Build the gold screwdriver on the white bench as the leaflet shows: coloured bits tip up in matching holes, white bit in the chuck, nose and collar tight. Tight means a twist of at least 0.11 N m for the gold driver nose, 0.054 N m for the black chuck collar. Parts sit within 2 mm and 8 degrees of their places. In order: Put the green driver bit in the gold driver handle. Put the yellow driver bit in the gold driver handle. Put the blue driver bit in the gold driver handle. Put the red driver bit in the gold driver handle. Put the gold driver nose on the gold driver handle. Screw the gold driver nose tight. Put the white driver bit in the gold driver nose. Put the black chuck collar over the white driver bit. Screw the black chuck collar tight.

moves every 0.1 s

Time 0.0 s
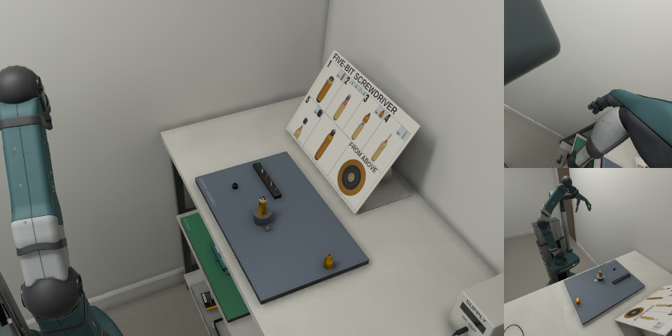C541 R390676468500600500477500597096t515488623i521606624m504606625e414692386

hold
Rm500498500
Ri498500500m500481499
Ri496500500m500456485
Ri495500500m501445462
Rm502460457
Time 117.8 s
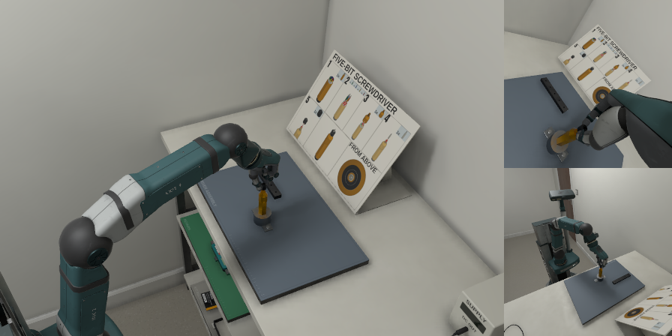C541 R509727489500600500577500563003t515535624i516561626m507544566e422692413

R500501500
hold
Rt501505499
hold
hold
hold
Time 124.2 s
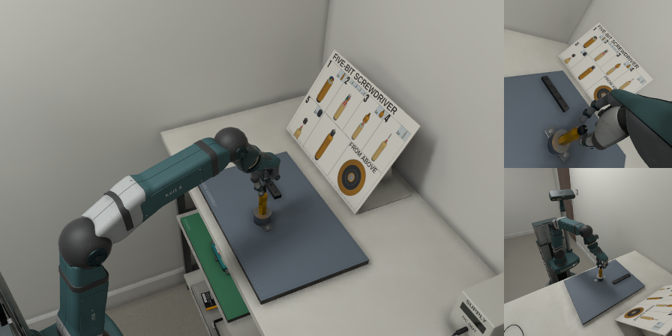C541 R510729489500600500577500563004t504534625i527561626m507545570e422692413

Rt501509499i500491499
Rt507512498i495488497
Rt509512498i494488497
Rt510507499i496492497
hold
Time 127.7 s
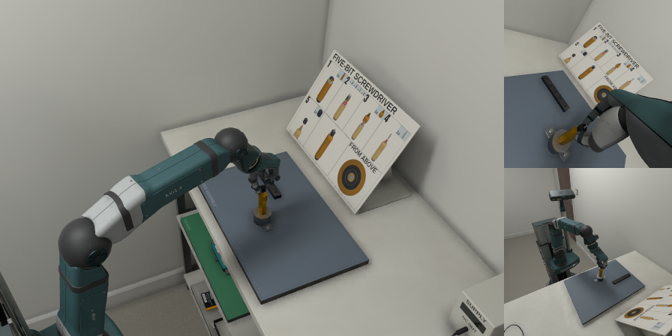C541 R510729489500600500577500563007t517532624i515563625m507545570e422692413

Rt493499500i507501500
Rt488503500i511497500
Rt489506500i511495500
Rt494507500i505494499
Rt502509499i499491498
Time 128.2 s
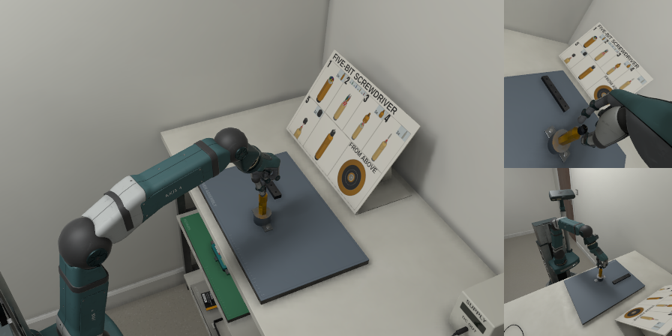C541 R510729489500600500577500563000t504537624i527559625m507545570e422692413

Rt508512498i495488497
Rt509512498i495489497
Rt510507499i496492498
Ri496492497
Rt510508498
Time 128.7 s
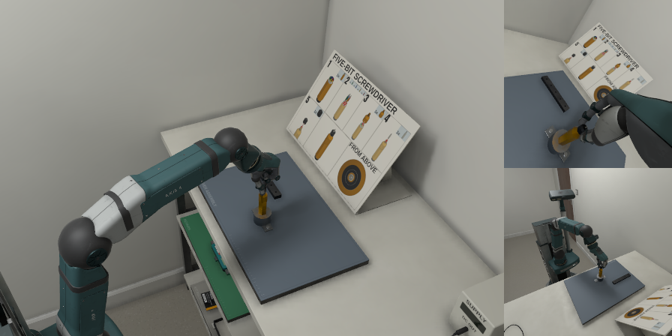C541 R510729489500600500577500563000t508538625i524557626m507545570e422692413

Rt510509497i496491496
Ri496491496
Rt511511496i496490496
Ri497489496
Rt509514495i498489496
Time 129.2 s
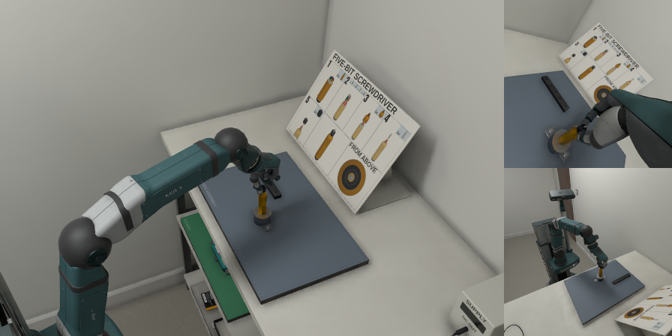C541 R510729489500600500577500563002t514535625i517559626m507545570e422692413

hold
Rt502499499i499503500
Rt501496500i499506500
Rt499496500i500505500
Rt495498500i504503500
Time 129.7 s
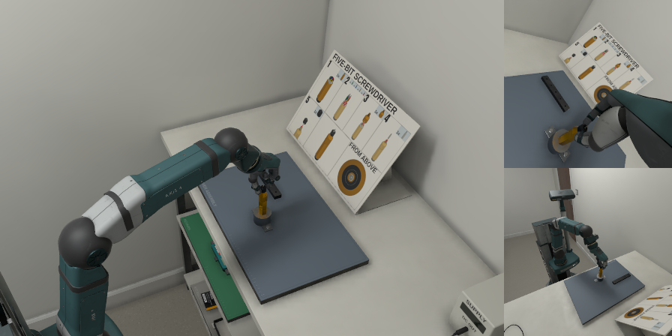C541 R510729489500600500577500563008t516531625i516564625m507545570e422692413

Rt489501500i509499500
Rt487505500i511495500
Rt492506500i508494500
Rt500508499i502492499
Rt507511498i496489497
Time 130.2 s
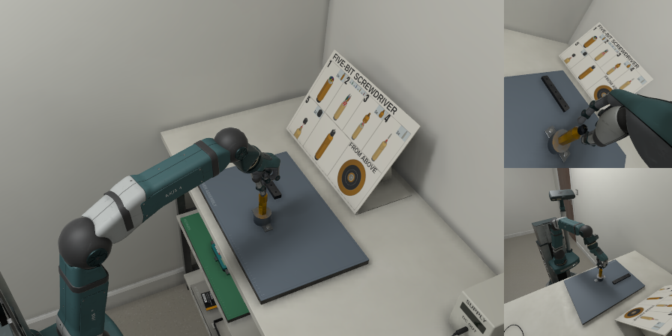C541 R510729489500600500577500563000t505538624i527557625m507545570e422692413

Rt509512498i494488496
Rt510507499i496492497
Rt510507499
Rt510508498i497492497
Rt510509497i496492497
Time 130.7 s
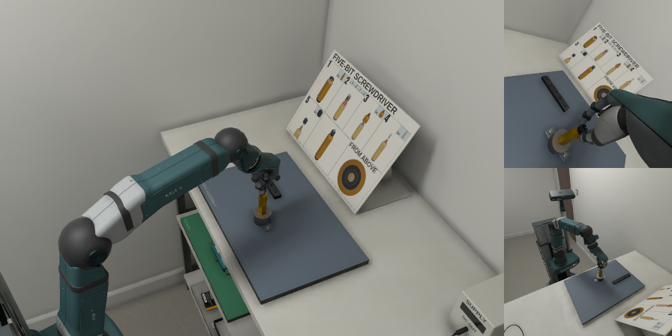C541 R510729489500600500577500563000t508537625i523557625m507545570e422692413

Ri495491496
Rt510511496
Rt510512496i497490496
Ri498489496
hold
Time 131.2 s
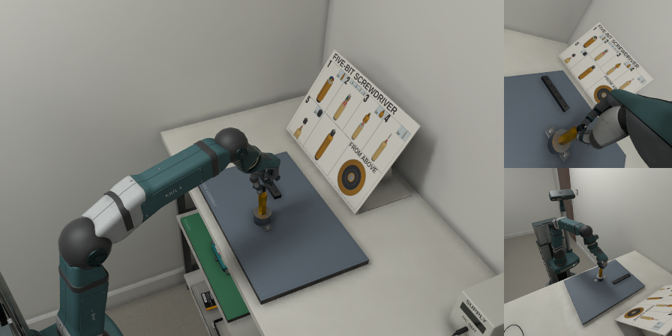C541 R510729489500600500577500563002t515535625i516559625m507545570e422692413

Rt502500499i498502500
Rt501496499i499505500
Ri499505500
Rt497497500i502503500
Rt492500500i508500500
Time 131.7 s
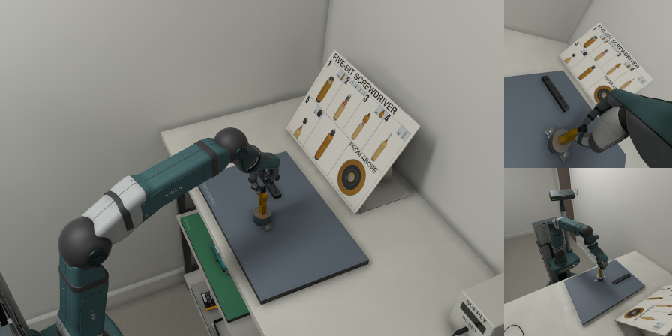C541 R510729489500600500577500563008t516531624i516564625m507545570e422692413

Rt487504500i511497500
Rt489506500i510495500
Rt496507500i504493500
Rt504510499i498490498
Rt509512498i495488496
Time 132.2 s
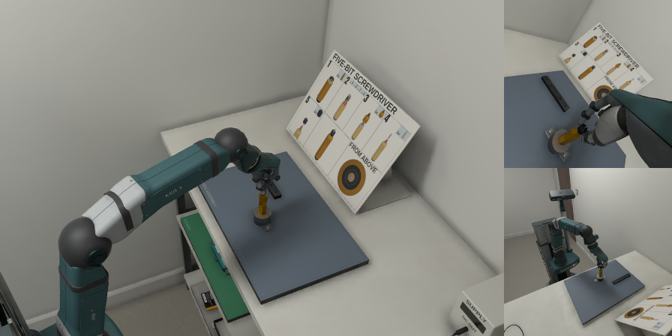C541 R510729489500600500577500563000t505539624i526556625m507545570e422692413

Rt510508499i495491497
Rt510507499
Rt510508498i496492497
hold
Rt510510497i496491496
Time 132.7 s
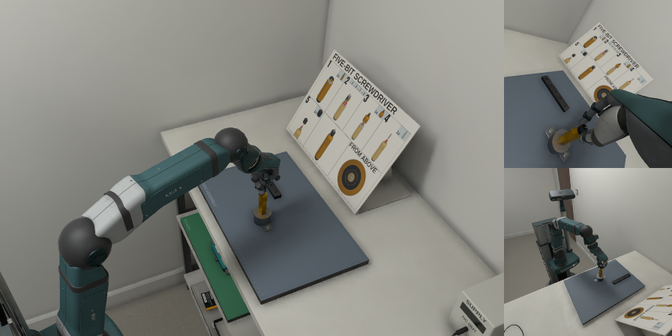C541 R510729489500600500577500563000t508537625i522558626m507545570e422692413

Rt510511496i496490496
Rt510512496i496490496
Rt509513495
hold
Rt503500499i499501500
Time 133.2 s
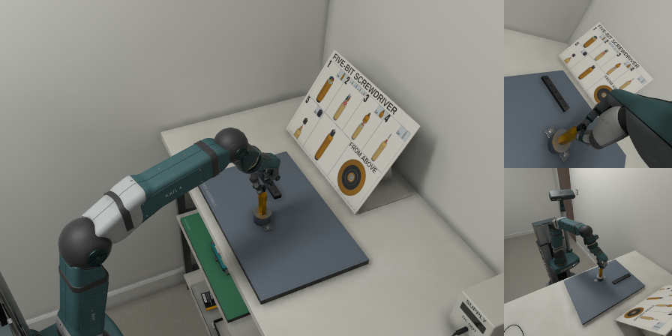C541 R510729489500600500577500563002t516535625i516560626m507545570e422692413

Rt502497500i499503500
Rt502496500i499505500
Rt499497500i500504500
Rt493499500i505502500
Rt488503500i510498500
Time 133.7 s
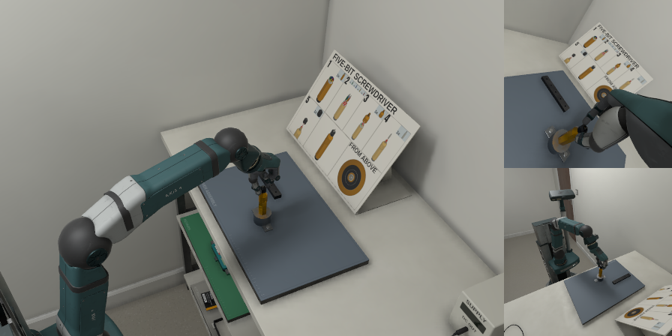C541 R510729489500600500577500563009t512531625i519564626m507545570e422692413

Rt488506500i511495500
Rt493507499i507494499
Rt501509499i500492498
Rt508511498i496489497
Rt510511498i495488497
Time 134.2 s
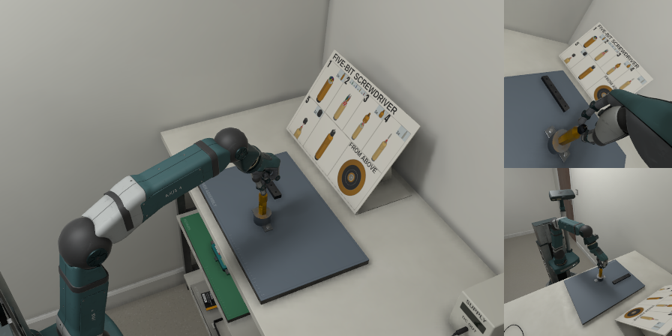C541 R510729489500600500577500563000t506540624i526556625m507545570e422692413

Rt510507499i496492498
Ri496492497
Rt510508498i496492497
Rt510509497i496491496
Rt510510496i495491496
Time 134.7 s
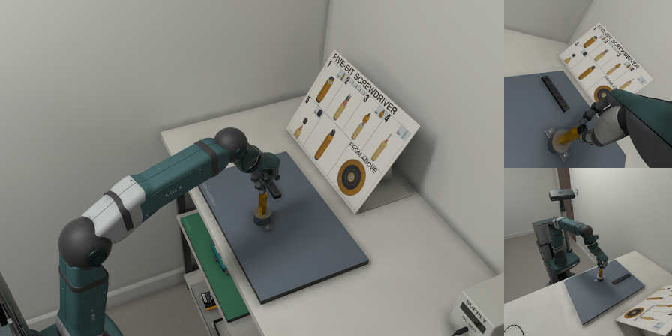C541 R510729489500600500577500563000t509537625i522558626m507545570e422692413

Rt510511496
Rt510512496i497489496
hold
hold
Rt502499499i499502500
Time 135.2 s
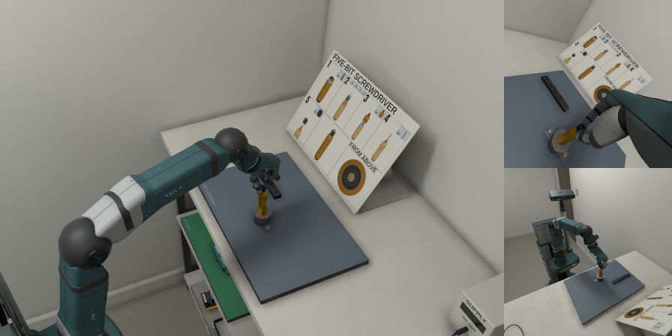C541 R510729489500600500577500563002t516535625i516560625m507545570e422692413

Rt501496499i498505500
R500501500i499505500
Rt496498500i503503500
Rt491501500i509500500
Rt487504500i511496500
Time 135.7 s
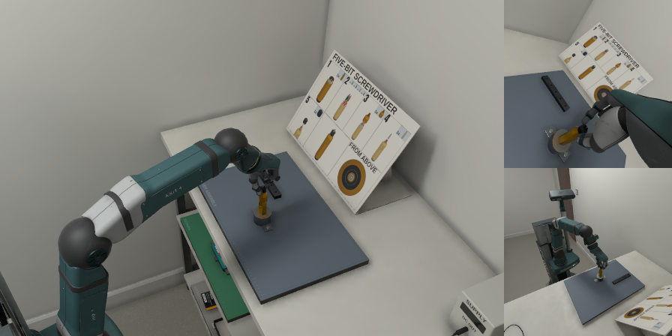C541 R510730489500600500577500563007t510532624i522564626m507545570e422692413

Rt491506500i509494500
Rt498508500i503493499
Rt505510499i497490498
Rt509512498i494488496
Rt510507499i495491497
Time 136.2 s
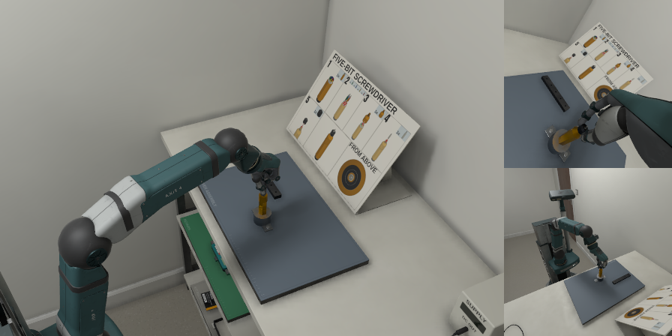C541 R510730489500600500577500563000t506539624i525556625m507545570e422692413

Ri496492497
Rt510508498i497492497
Rt510509497i497492496
Rt510510496i496491496
Rt510511496
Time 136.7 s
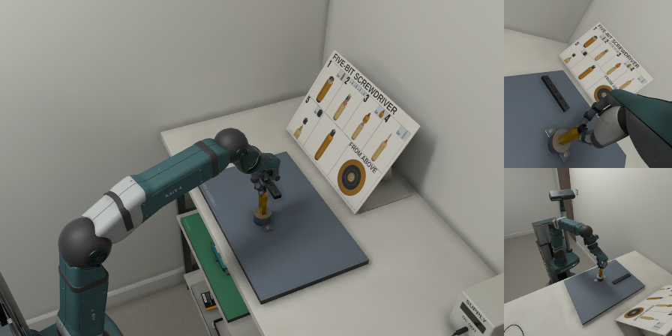C541 R510730489500600500577500563001t510536625i520558625m507545570e422692413

Ri496490496
Rt509513495i498489496
hold
Rt502500499i499501500
Rt501497500i499504500
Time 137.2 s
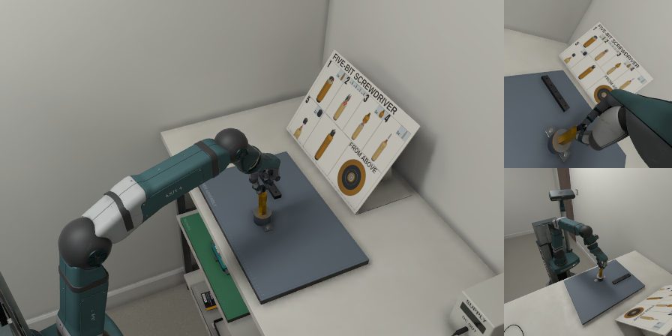C541 R510730489500600500577500563004t516533624i516561625m507545570e422692413

Rt501496500i499505500
Rt498497500i501504500
Rt492500500i506501500
Rt488503500i511497500
Rt488506500i511495500
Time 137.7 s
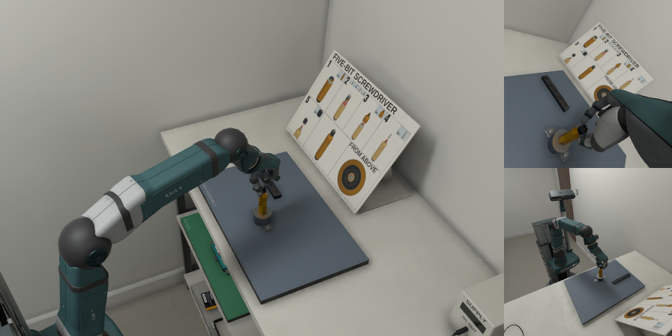C541 R510730489500600500577500563006t507532625i524563625m507545570e422692413

Rt494507500i505494500
Rt503510499i499491498
Rt509512498i495488497
Rt509511498i495488497
Rt510507499i496492498
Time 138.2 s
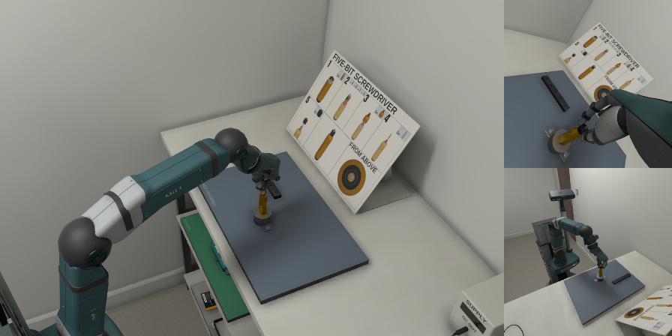C541 R510730489500600500577500563000t506539625i525556626m507545570e422692413

Ri496492497
Rt510508497i496492496
Rt510509497i496491496
Rt510510496i496491496
Rt510512496i496490496
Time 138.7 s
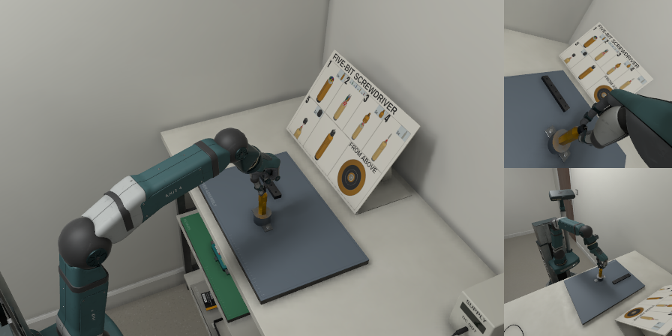C541 R510730489500600500577500563001t511535625i520559626m507545570e422692413

Rt510513496
hold
Rt506514495
Rt502498499i499503500
Rt501496499i499506500
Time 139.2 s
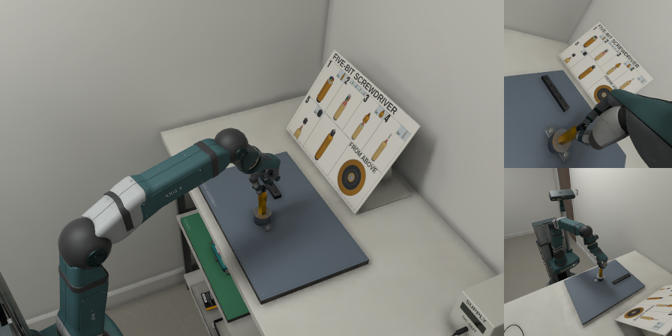C541 R510730489500600500577500563004t516533625i516561626m507545570e422692413

Rt499496500
Rt495498500i504503500
Rt489501500i509499500
Rt487505500i511495500
Rt492507500i508494500
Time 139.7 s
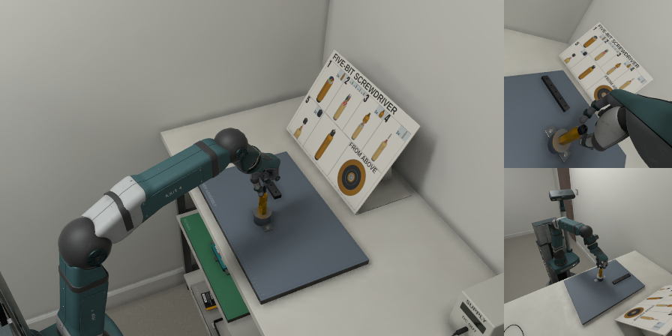C541 R510730489500600500577500563005t504533625i526562626m507545570e422692413

Rt500509500i502492499
Rt507511498i496489497
Rt509512498i494488496
Rt510507499i495492498
Rt510507499
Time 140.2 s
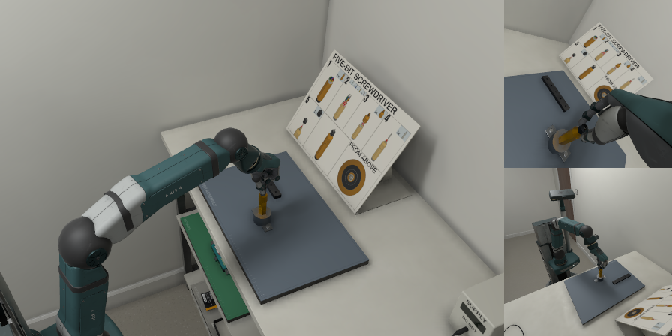C541 R510730489500600500577500563000t507538625i524557626m507545570e422692413

Rt510508498i497492497
Rt510509497i497491496
Rt510510496i496491495
Rt510511496i496490496
Rt510512496i497489496
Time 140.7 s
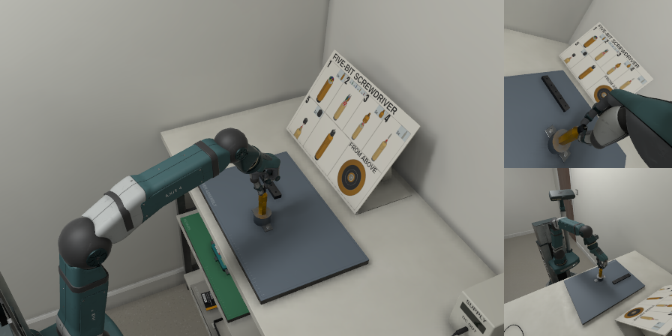C541 R510730489500600500577500563002t512535625i518559625m507545570e422692413

Ri498489496
Rt507513495
Rt502499499i499501500
Rt501496499i500505500
R500500500t500496500i499505500
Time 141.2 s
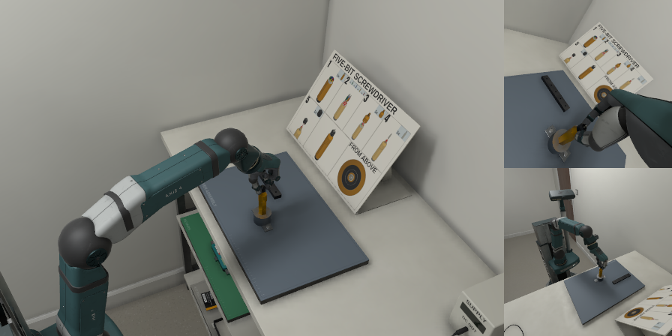C541 R510730489500600500577500563006t517532624i516562625m507545570e422692413

Rt497497500i503503500
Rt491500500i507500500
Rt488504500i511496500
Rt489506500i510495500
Rt496507500i504493499
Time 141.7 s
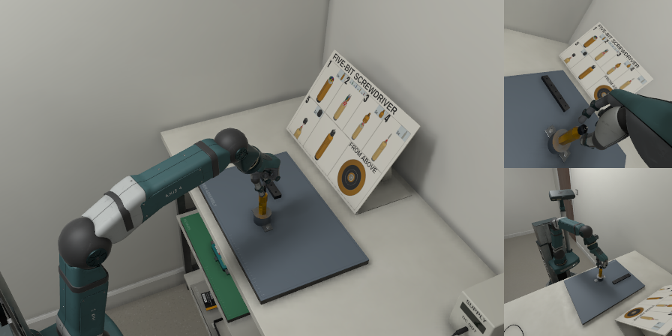C541 R510730489500600500577500563003t504535625i527560626m507545570e422692413

Rt504510499i498491498
Rt509512498i494488497
Rt510508499i495491498
Rt510507499
Rt510508498i497492497
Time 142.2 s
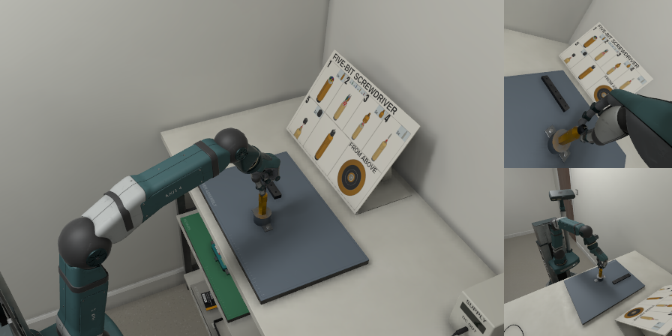C541 R510730489500600500577500563000t508538625i524557626m507545570e422692413

Ri497492496
Rt510510497i496491496
Rt510511496i496490496
Ri496490496
Rt509513495i497489496
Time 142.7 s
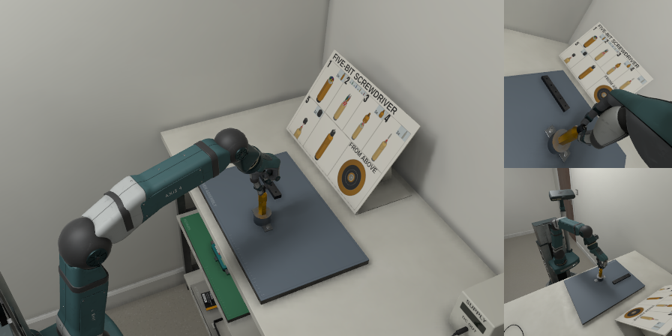C541 R510730489500600500577500563002t513535625i518559626m507545570e422692413

Rt508514495
Rt503500500i498501500
Rt502497500i500504500
Rt501496500i499505500
Rt499497499i501504499
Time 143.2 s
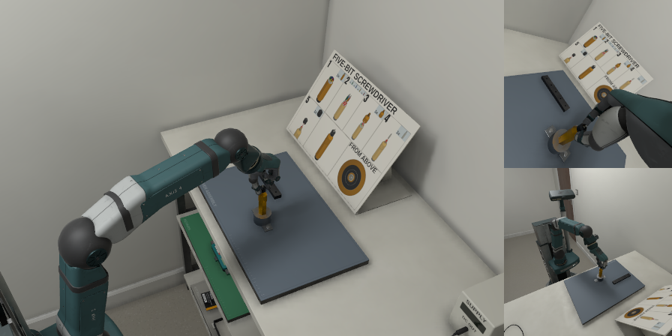C541 R510730489500600500577500563007t517532625i515563626m507545570e422692413

Rt493499500i505502500
Rt489502500i510498500
Rt488505500i511495500
Rt493507500i507494500
Rt501509499i500492499
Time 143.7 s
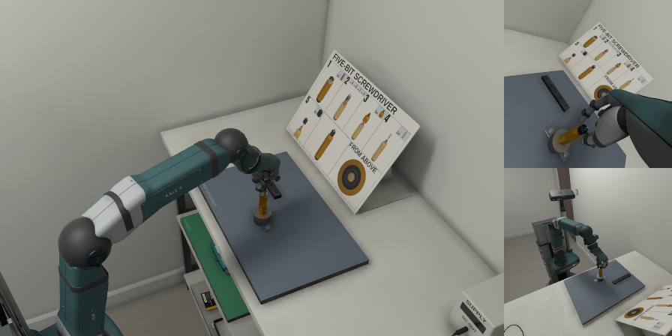C541 R510730489500600500577500563001t503536625i528559625m507545570e422692413

Rt508512498i496489497
Rt510512497i495488496
Rt510507499i496492498
R500500500i496492497
Rt509507498i495491496
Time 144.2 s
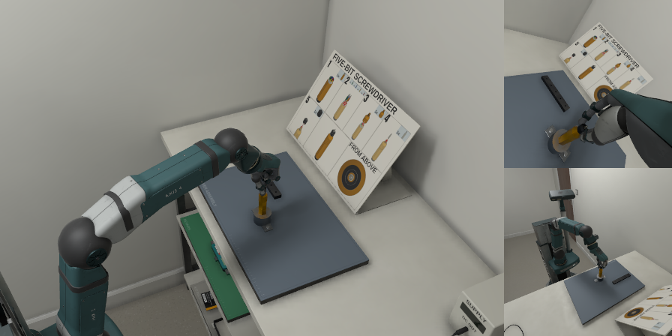C541 R510730489500600500577500563000t508538625i524557626m507545570e422692413

Rt510508497
Rt510510496i496491496
Rt510511496i496490496
Rt510512496
Rt508513496
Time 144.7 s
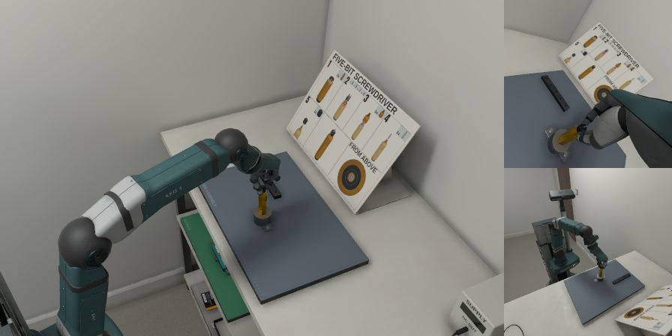C541 R510730489500600500577500563002t513535625i517559625m507545570e422692413

hold
Rt502499499i499503500
Rt501496499i498506500
Ri499505500
Rt496498500i503503500
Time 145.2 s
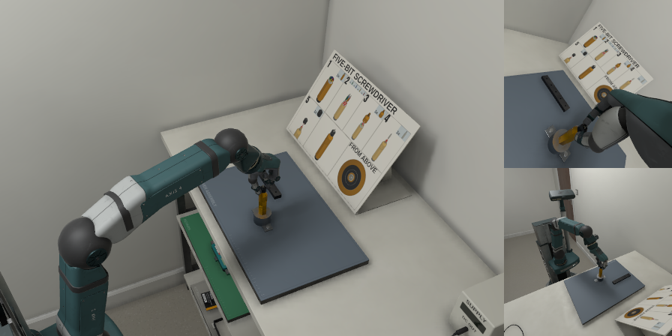C541 R510730489500600500577500563008t516531624i515564625m507545570e422692413

Rt491501500i509499500
Rt487504500i511496500
Rt491506500i509494500
Rt498508500i503493499
Rt505511499i497490498
